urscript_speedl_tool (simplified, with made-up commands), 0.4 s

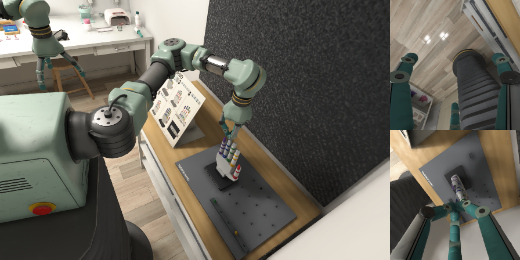R 184 543 521, 0 100 0, 88 0 -47, 0, tips 0 -7 146, 8 4 146, -7 4 146. L -469 483 708, 0 100 0, 96 0 27, 142, tips 0 82 147, 71 -41 147, -71 -41 147. Base. Camera 820, 8 71 70, 99 -11 0

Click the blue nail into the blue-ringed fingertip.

right: speedl(in_tool([0.002, -0.001, 0.012, 0.00, 0.00, 0.00]), a=5)
right: rq_move(255)
right: set_thumb([0.000, 0.000, 0.000])
right: set_index([0.000, 0.000, 0.000])
right: set_middle([0.000, 0.000, 0.000])
left: speedl(in_tool([0.001, 0.000, 0.000, 0.00, 0.00, 0.00]), a=5)
left: rq_move(0)
left: set_thumb([0.000, 0.000, 0.000])
left: set_index([0.000, 0.000, 0.000])
left: set_middle([0.000, 0.000, 0.000])
set_base([0.000, 0.000, 0.000])
